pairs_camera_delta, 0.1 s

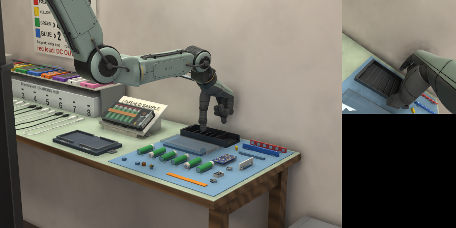R 142 27 1834, 0 96 28, 65 -21 73, 63, tips 20 0 148, 20 112 150, 8 53 90, -13 49 80. Camera 596, 0 -96 -28

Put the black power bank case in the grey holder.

position x=-1 y=+2 z=+2 grip=-1 thumb thumb_x=+0 thumb_y=+1 thumb_z=+1 index index_x=+0 index_y=-1 index_z=-1 middle middle_x=+0 middle_y=+0 middle_z=+0 ring ring_x=+0 ring_y=+0 ring_z=-1
